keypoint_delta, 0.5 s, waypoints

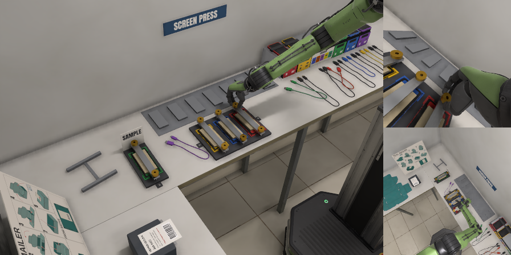R 182 1077 1239, 0 100 0, -64 0 77, 16, tips 9 31 123, 24 60 124, 4 64 125, -10 43 55. Base. Camera 1128, 0 70 71, 100 1 0

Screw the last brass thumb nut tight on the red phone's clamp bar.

R499500502486500507516500491t514533485i497488495m501481491r500500500
